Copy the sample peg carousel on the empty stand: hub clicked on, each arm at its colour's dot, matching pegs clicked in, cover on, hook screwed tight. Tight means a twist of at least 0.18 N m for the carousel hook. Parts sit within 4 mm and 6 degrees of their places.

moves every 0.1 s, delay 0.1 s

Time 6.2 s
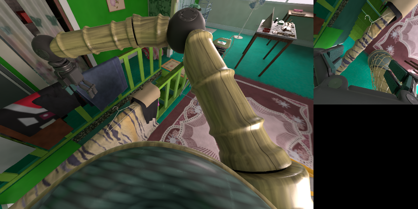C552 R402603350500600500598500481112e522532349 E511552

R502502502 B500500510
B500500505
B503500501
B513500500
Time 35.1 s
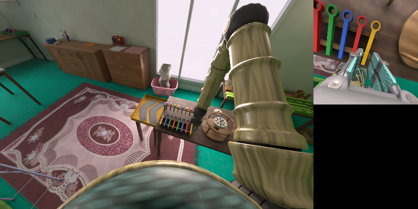C546 R575699369500600500594500466027e571521358 E492546

R500506500
hold
R501502499
hold
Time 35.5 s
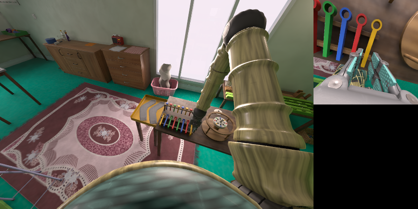C546 R575701369500600500594500466027e573524360 E492546

R500501500
hold
hold
hold
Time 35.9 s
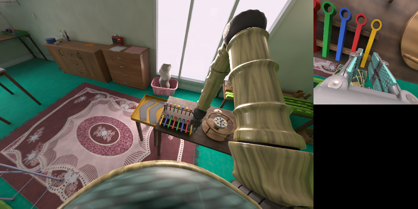C546 R575701369500600500594500466027e574524360 E492546

R499501501
hold
hold
hold
R500504500
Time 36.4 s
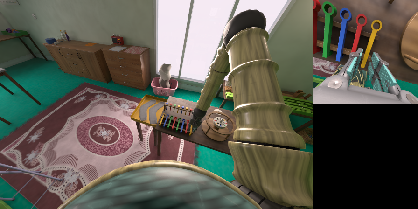C546 R575701370500600500594500466027e573524360 E492546

R500509502500501500500
R500512502
R500512502
R500511501
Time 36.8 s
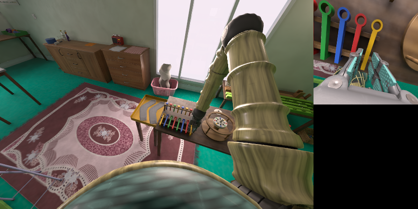C546 R575704370500600500594500465027e574527361 E492546

R500509500500500500473
hold
R499502500
hold
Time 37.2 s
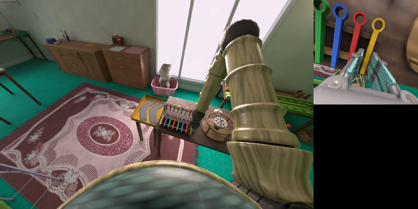C546 R575708370500600500594500465013e574531362 E492546

R499499500
R500493500
R500484500
R500469499
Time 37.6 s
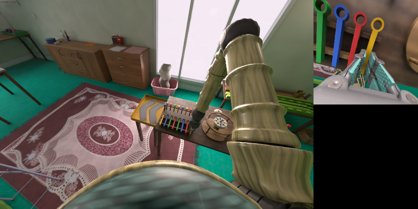C546 R575706370500600500594500465011e574529362 E492546

R500456499
R500447499
R502445500499501499500
R509446502499504499500e476450470
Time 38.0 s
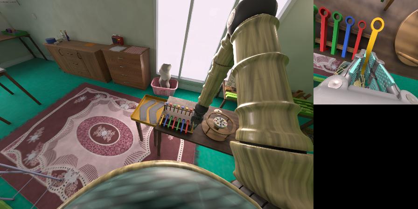C546 R575688370499600501594501465011e570512354 E492546

R521451503499507500500e485457471
R537464506500511500500
R548479509500514500500
R554492512500516500500
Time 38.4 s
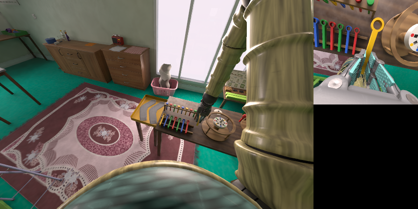C546 R585668372500600500590500456011e567495343 E492546

R556499512500517500500
R557501511500517499500
R557500510500517499500
R556500510500517499500
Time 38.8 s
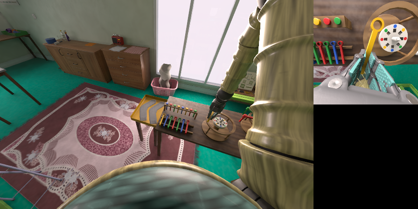C546 R608665377499600500576501435011e576497343 E492546

R557501510500517499500
R557501511500517499500
R555503510501517500500e516517507
R546513508501514499500e517522509
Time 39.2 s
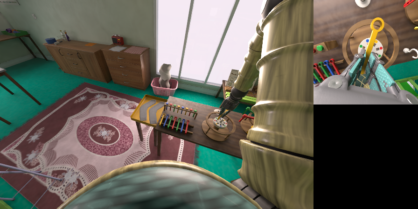C546 R633665381499600499557500418011e585504345 E492546

R535523506500511499500e519525510
R518524504500506499500e514521508
R505520502e508512504
R499512500e503505502
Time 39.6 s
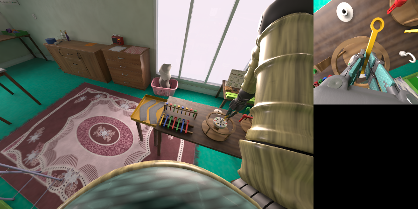C546 R649673384499600499542499409011e593515350 E492546

R498505499e501501500
R498503499e500499499
R499503499e499498499
R499502500e498498500
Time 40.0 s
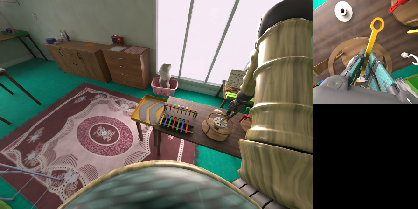C546 R649676384500600500542500409011e594517351 E492546

Re498498500
hold
hold
hold
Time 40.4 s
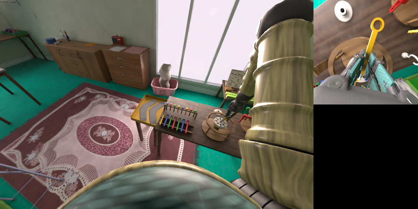C546 R649677384500600500542500409011e594517351 E492546

hold
hold
R500500499
hold
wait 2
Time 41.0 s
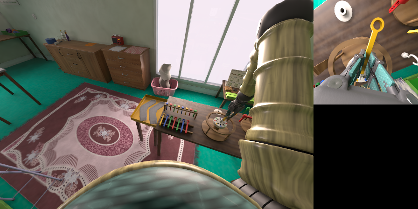C546 R649677384500600500542500409011e594517351 E492546

R499503500
R500506500
R500508500
R500509500501500500500
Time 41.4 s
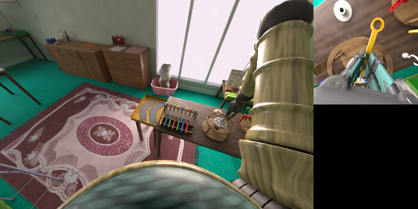C546 R649678384500600499542499409011e595518351 E492546

R499511500
R499512500
R500510500
R500507500
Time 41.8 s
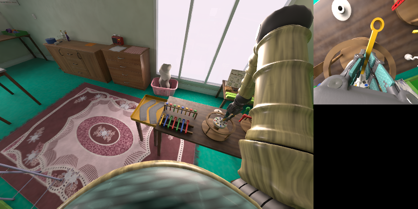C546 R649683384500600500542500409011e597521352 E492546

hold
R499503499
hold
hold
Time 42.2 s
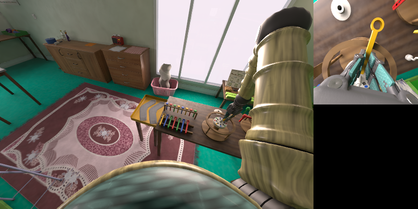C546 R649684385500600500542500409011e598522352 E492546

R499503499500500500513
hold
hold
hold
